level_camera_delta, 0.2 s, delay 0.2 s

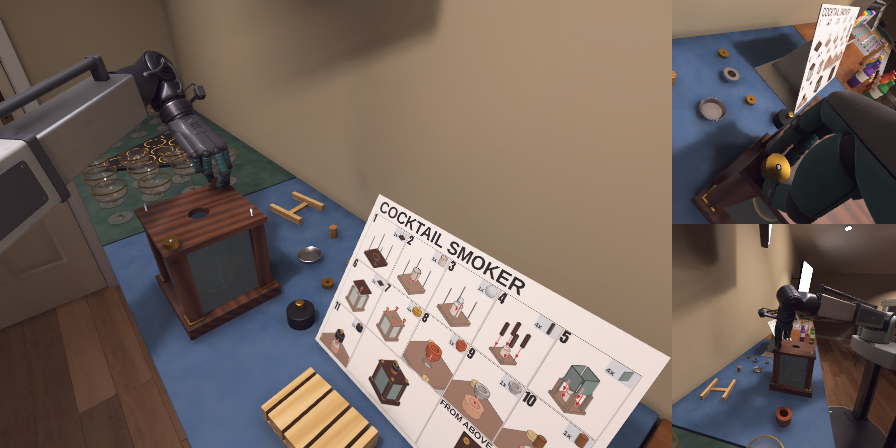R -259 377 731, 0 100 1, 81 0 -59, 21, tips 14 29 122, 24 65 122, 6 64 122, -8 29 64, -17 31 57. Base. Camera 1457, -1 56 83, 100 2 0

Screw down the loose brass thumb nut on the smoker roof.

R502499501500418500502t500499500i500502500m500501500r499500500l500500501 B500500500
